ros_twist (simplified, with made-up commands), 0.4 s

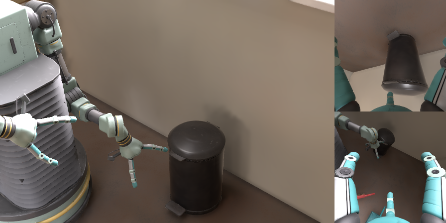R 507 -97 783, 15 78 -61, 99 -16 5, 142, tips 0 -82 147, 71 41 147, -71 41 147. L 473 275 344, 29 28 -92, -96 9 -28, 142, tips 0 109 127, 96 -55 129, -96 -55 129. Camera 1436 -614 1649, -53 58 -62, 75 66 -3

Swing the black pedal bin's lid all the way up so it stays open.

right_twist: {linear: {x: 0.000, y: -0.001, z: 0.000}, angular: {x: 0.00, y: 0.00, z: 0.00}}
right_gripper: {position: 0.142}
right_thumb: {thumb_x: 0.000, thumb_y: 0.000, thumb_z: 0.000}
right_index: {index_x: 0.000, index_y: 0.000, index_z: 0.000}
right_middle: {middle_x: 0.000, middle_y: 0.000, middle_z: 0.000}
left_twist: {linear: {x: -0.018, y: -0.026, z: -0.026}, angular: {x: 0.00, y: 0.03, z: -0.08}}
left_gripper: {position: 0.142}
left_thumb: {thumb_x: 0.000, thumb_y: 0.000, thumb_z: 0.000}
left_index: {index_x: 0.000, index_y: 0.000, index_z: 0.000}
left_middle: {middle_x: 0.000, middle_y: 0.000, middle_z: 0.000}
